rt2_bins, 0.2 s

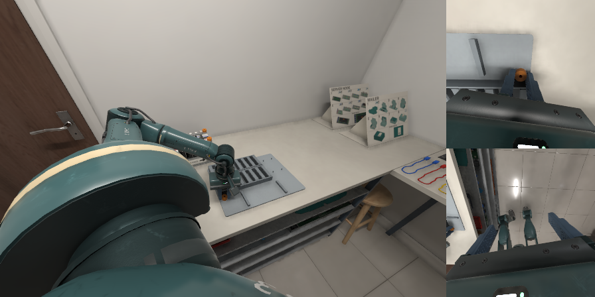R 397 -124 313, 0 0 -100, 0 -100 0, 110. L 306 371 28, 0 0 -100, -88 47 0, 23. Base. Head 54 36. Camera 81 71 539, 48 65 -59, 81 -59 0

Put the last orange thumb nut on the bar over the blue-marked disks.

0 128 128 128 128 128 128 0 128 128 139 128 128 128 254 128 128 128 128 128
